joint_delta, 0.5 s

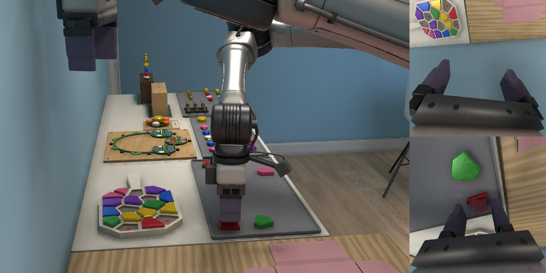R joints 90 20 -116 111 -100 66 -93, 416 -41 891, 0 0 -100, -11 99 0, 47. L joints 111 21 -98 70 108 -96 48, 614 120 1211, 0 0 -100, 0 100 0, 94. Torso joints 436. Base. Camera 333 907 1345, 13 -94 -31, -99 -14 0

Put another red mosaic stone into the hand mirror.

R494499497497496498500500 B500500500
